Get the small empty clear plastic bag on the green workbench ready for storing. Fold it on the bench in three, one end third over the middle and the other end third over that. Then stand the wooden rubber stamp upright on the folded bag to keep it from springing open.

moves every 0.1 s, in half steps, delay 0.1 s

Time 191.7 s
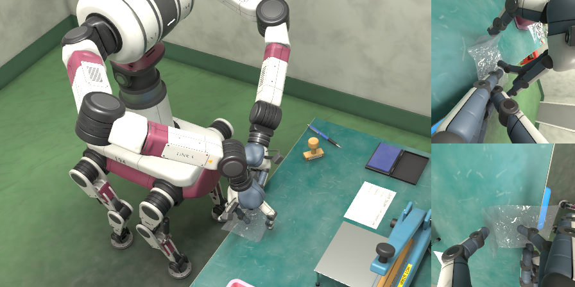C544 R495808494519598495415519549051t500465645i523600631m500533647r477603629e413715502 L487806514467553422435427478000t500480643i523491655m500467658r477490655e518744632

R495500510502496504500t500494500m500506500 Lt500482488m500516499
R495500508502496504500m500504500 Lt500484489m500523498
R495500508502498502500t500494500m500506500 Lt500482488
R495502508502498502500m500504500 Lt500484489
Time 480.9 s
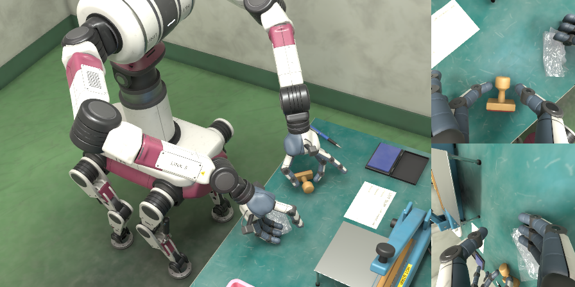C544 R513806486563577486425564517055t500463645i523535647m500535647r477535647e410719501 L530808527508593463402500478042t500531645i523398629m500472646r477398630e512726622

L503516492
L503512494
L500506496
hold
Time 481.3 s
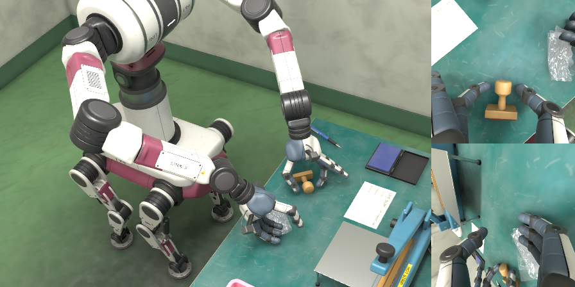C544 R513806486563577486425564517055t500463645i523535647m500535647r477535647e410719501 L531811525508593463402500478045t500532645i523397629m500469647r477397629e510730620

hold
Lt500496500m500504500
Lt500495500m500505500
L500500500502500500500m500505500
Lt500495500m500505500
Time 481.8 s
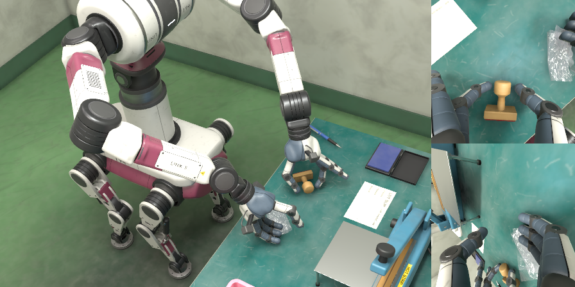C544 R513806486563577486425564517055t500463645i523535647m500535647r477535647e410719501 L531811525508593463402500478039t500529645i523397629m500473647r477397629e509730620

L500500500500500500500t500495500m500505500
Lt500495500m500505500
Lt500495500m500505500
Lt500495500m500505500
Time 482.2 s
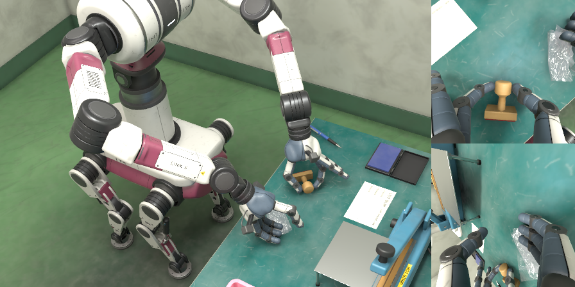C544 R513806486563577486425564517055t500463645i523535647m500535647r477535647e410719501 L531811525508593463402500478028t500524645i523397629m500478647r477397629e509730620

Lt500499500m500502500
Lt500497499i500501501m500507498r500502502
Lt500494498i500504504m500512496r500505504
Lt500492497i500508506m500514495r500506505
Li500507506m500512495r500506505
Lt500491497i500506505m500513495r500506505
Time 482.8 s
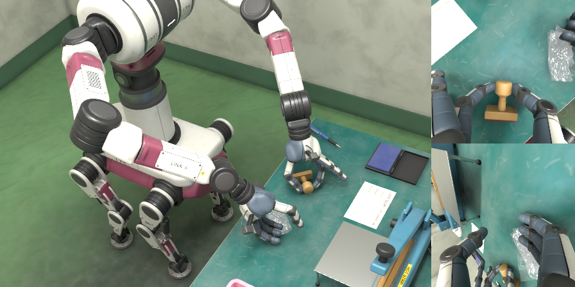C544 R513806486563577486425564517055t500463645i523535647m500535647r477535647e410719501 L531811525508593463402500478024t500523645i523403634m500481647r477402633e509730620

Li500507505r500506505
Lm500513496r500507505
hold
Li500505503
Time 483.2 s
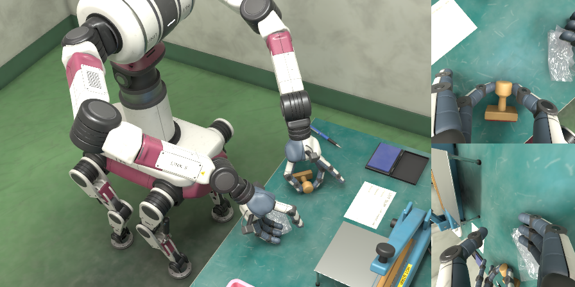C544 R513806486563577486425564517055t500463645i523535647m500535647r477535647e410719501 L531811525508593463402500478024t500523645i523410639m500481646r477409639e509730620

L500494502i500505503r500502501
L500488502498500500500
L500480502496500500500i500504502r500503502
L498476504494500499500r500504502
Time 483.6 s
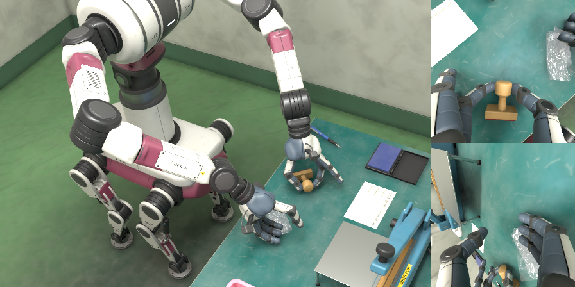C544 R513806486563577486425564517055t500463645i523535647m500535647r477535647e410719501 L531809525508592462402500478024t500523645i523415642m500481646r477412641e510729620

L499472506492500497500
L499472506494500497500i500503501r500502501
L500478504496500500500r500503501
L498486500i500503501
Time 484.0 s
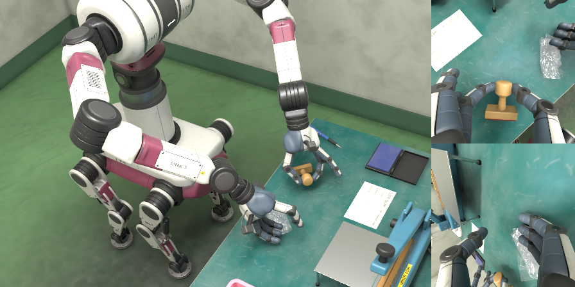C544 R513806486563577486425564517055t500463645i523535647m500535647r477535647e410719501 L530803526510590458402500478024t500523645i523419644m500481646r477416643e514723624

L500494500i500503501r500503501
Lr500504501
hold
L500500500498500500500
hold
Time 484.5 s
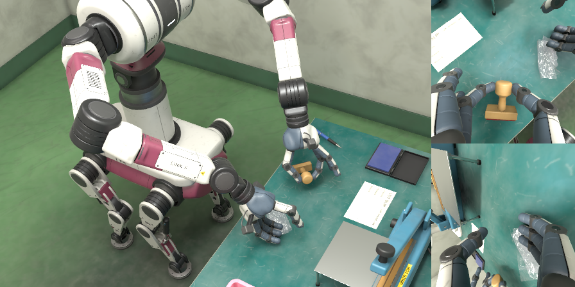C544 R513806486563577486425564517055t500463645i523535647m500535647r477535647e410719501 L530802526509590458402500478024t500523645i523422645m500481646r477422645e515721624

hold
L500496504496498498500
L499494506490496495500e509468511
L499488510480494494500
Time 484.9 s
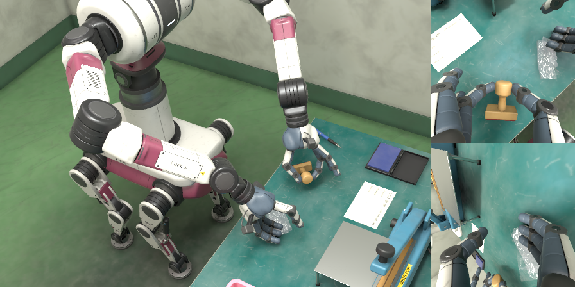C544 R513806486563577486425564517055t500463645i523535647m500535647r477535647e410719501 L530802526510589456403500478024t500523645i523422645m500481646r477423645e516720625

L499486514474492494500
L499486516474492494500
L497490516480494494500e488448501
L494494518482494496500e505476512
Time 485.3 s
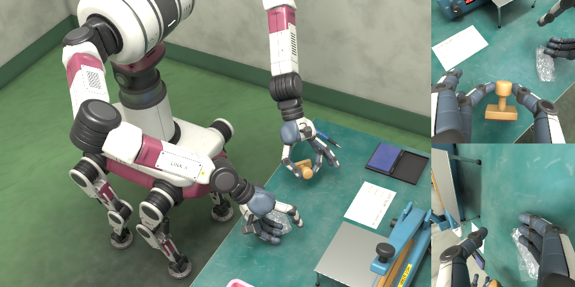C544 R513806486563577486425564517055t500463645i523535647m500535647r477535647e409719501 L531799529517580443404501473024t500523645i523422645m500481646r477423645e517708628

L494496518478492494500e542520544
L496492518473490492500e563558564
L501490516473486490500e557570561
L501490516475482488500e538568547
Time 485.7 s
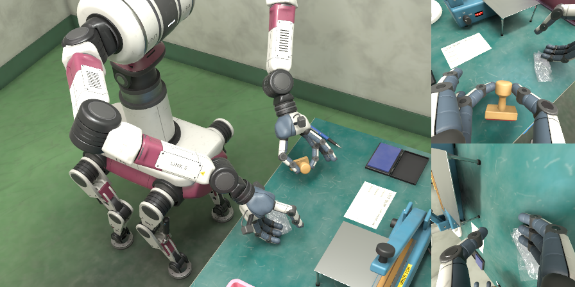C544 R513806486563577486425564517055t500463645i523535647m500535647r477535647e410719501 L529798532524570432405501468024t500523645i523422645m500481646r477423645e523710635

L496498518477480486500e524566530
L498500518477478486500e512560519
L498502518477478486500
L498502518479478486500
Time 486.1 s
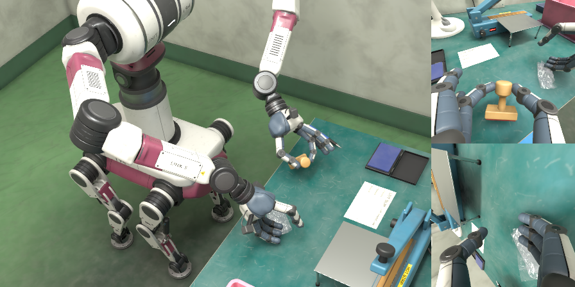C544 R513806486563577486425564517055t500463645i523535647m500535647r477535647e410719501 L529797536540555426411503454024t500523645i523422645m500481646r477423645e529723643

L496504520479478488500
L496504520479478488500
L496504518479478486500
L496502518479480486500
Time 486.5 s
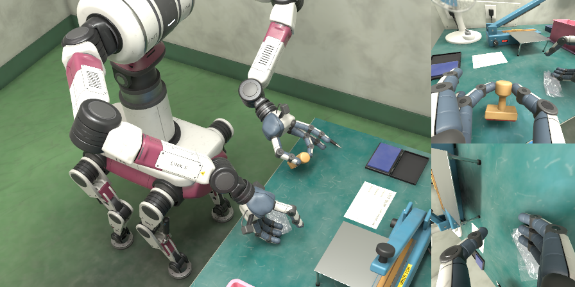C544 R513806486563577486425564517055t500463645i523535647m500535647r477535647e410719501 L529797540556539427420502440024t500523645i523422645m500481646r477423645e529733643

L496504518481480484500
L497504516483478485500
L497506514485476483500
L497506512487476483500
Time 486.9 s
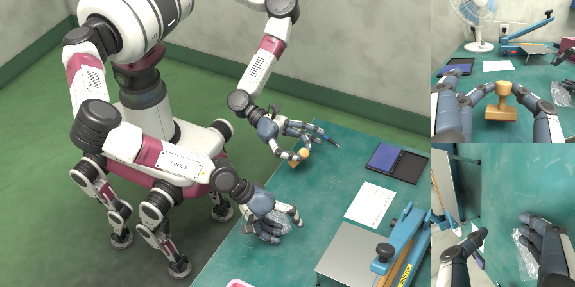C544 R513806486563577486425564517055t500463645i523535647m500535647r477535647e410719501 L529797544570522432430501429024t500523645i523422645m500481646r477423645e525742640

L497508512487476483500
L497506512488476481500
L499508514488474481500
L499508512489474483500
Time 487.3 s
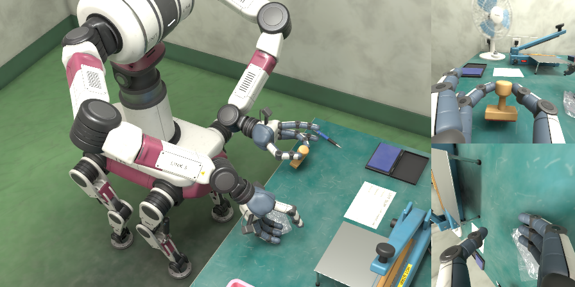C544 R513806486563577486425564517055t500463645i523535647m500535647r477535647e410719501 L528798547583506444444502417024t500523645i523422645m500481646r477423645e518751634

L497508512489476483500
L497506512489478483500
L497504508491484487500
L500502504495490492500
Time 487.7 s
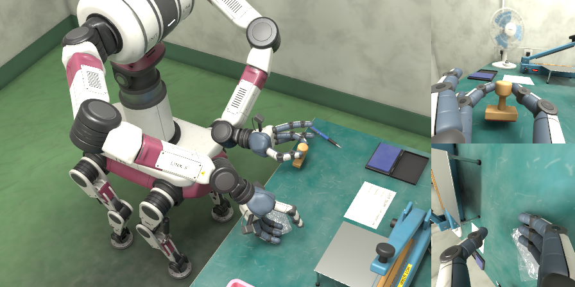C544 R513806486563577486425564517055t500463645i523535647m500535647r477535647e410719501 L528799550591491460460501409024t500523645i523422645m500481646r477423645e509758629

L500502502498494496500
hold
hold
hold
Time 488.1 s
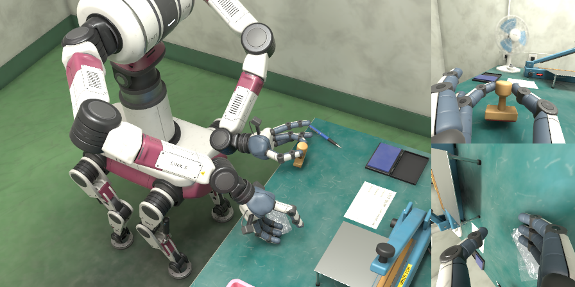C544 R513806486563577486425564517055t500463645i523535647m500535647r477535647e410719501 L528799550593486465464500407024t500523645i523422645m500481646r477423645e506761628

L502502502498500498500
L500504500496502496500
L500508500497504492500
L500510500497504490500
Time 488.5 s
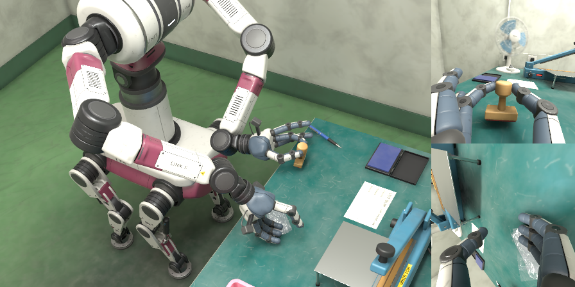C544 R513806486563577486425564517055t500463645i523535647m500535647r477535647e410719501 L528800551592484464463500407024t500523645i523422645m500481646r477423645e505761628

L500512500497504490500
L500510500497504492500
L500510500
L500508500498500498500
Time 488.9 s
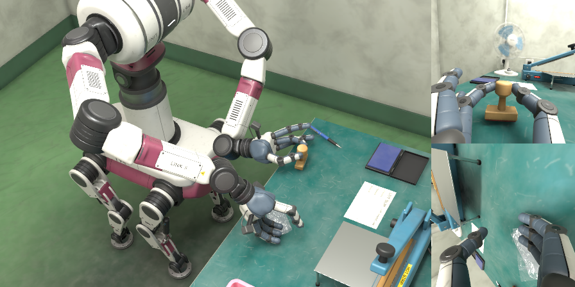C544 R513806486563577486425564517055t500463645i523535647m500535647r477535647e410719501 L528802551590477462461500408024t500523645i523422645m500481646r477423645e503764627

L500504500
L500502500
hold
L500502500
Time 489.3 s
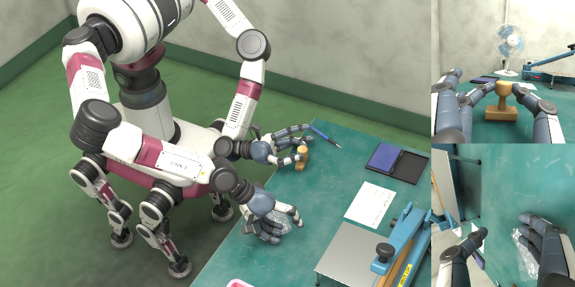C544 R513806486563577486425564517055t500463645i523535647m500535647r477535647e410719501 L528803551589476462461500408024t500523645i523422645m500481646r477423645e502765627

hold
hold
Lt500495499m500506499
Lt500501500m500501500
Lt500502500m500499500
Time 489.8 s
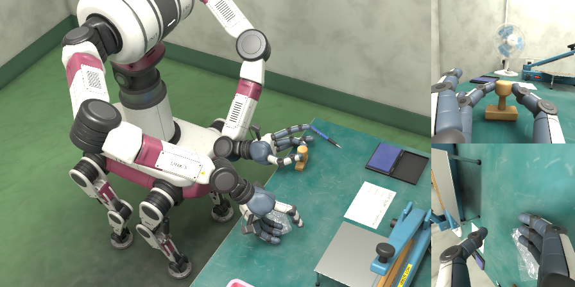C544 R513806486563577486425564517055t500463645i523535647m500535647r477535647e410719501 L528803551589476462461500408025t500523645i523422645m500480647r477423645e502765627

Lt500503500m500498499
Lt500504500m500497499
Lt500508500i500493497m500491500r500493497
Lt500512500i500484491m500487500r500484492
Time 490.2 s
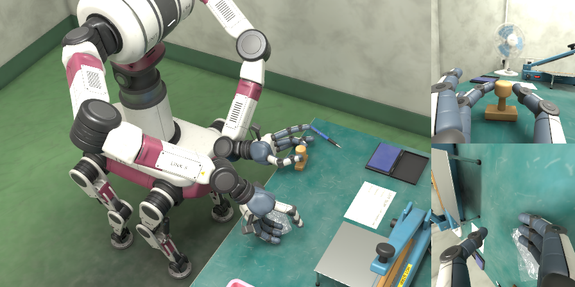C544 R513806486563577486425564517055t500463645i523535647m500535647r477535647e410719501 L528803551589476462461500408032t500526645i523422645m500477646r477422645e502765627

Li500484491r500486492
Li500485490r500485490
Lt500503500i500489492r500489492
Li500493494r500492494
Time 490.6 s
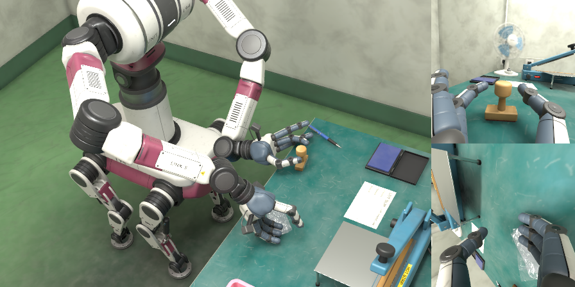C544 R513806486563577486425564517055t500463645i523535647m500535647r477535647e410719501 L528803551589476462461500408053t500536645i523404634m500465646r477404635e502765627

Li500496496r500496496
Lr500498498
hold
hold
L500494500504502504500
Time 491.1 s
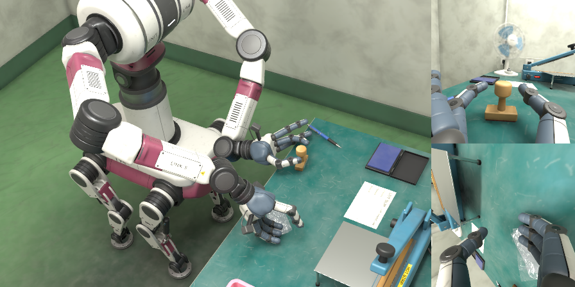C544 R513806486563577486425564517055t500463645i523535647m500535647r477535647e410719501 L528803551589476462461500408054t500537645i523398629m500465646r477398630e502765627

L500486502505502512500
L502472502510504521500
L502466500514506529500
L502462500515508531500
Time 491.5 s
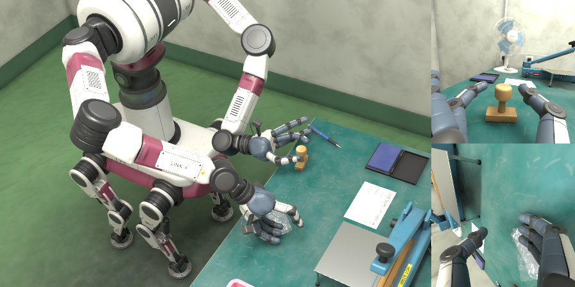C544 R513806486563577486425564517055t500463645i523535647m500535647r477535647e410719501 L528800551590485460460500409054t500537645i523398629m500465646r477398629e507760629

L500466502516512527500
L502476504514520521500
L503486506515526517500
L505490506515530513500
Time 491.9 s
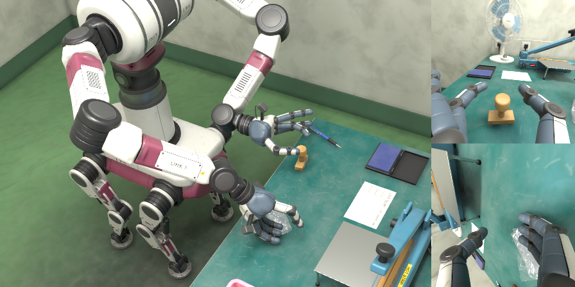C544 R513806486563577486425564517055t500463645i523535647m500535647r477535647e410719501 L528794551587509451451501413054t500537645i523398629m500465646r477398629e519749635

L505490506515532511500e546458552
L505492506515532511500
L503494506515534511500
L505494506515534511500
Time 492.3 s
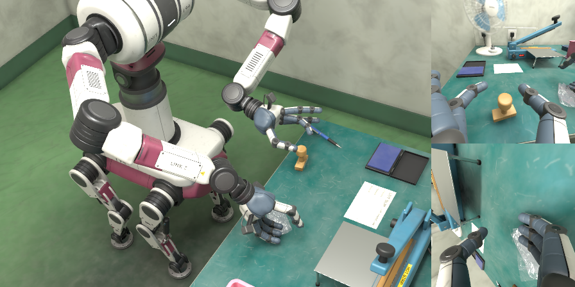C544 R513806486563577486425564517055t500463645i523535647m500535647r477535647e410719501 L529792552572522435432505427054t500537645i523398629m500465646r477398629e529740645

L505494506515534511500
L505494506515532513500
L505494506515532513500
L505494506515534511500
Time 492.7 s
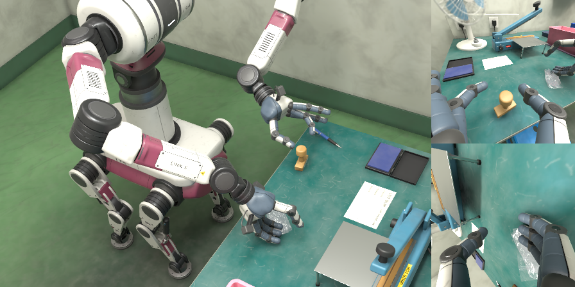C544 R513806486563577486425564517055t500463645i523535647m500535647r477535647e410719501 L529791553552536423416506446054t500537645i523398629m500465646r477398629e535729656

L506494504515534511500
L506494504515534511500
L508496505515534511500
L508498505511536507500
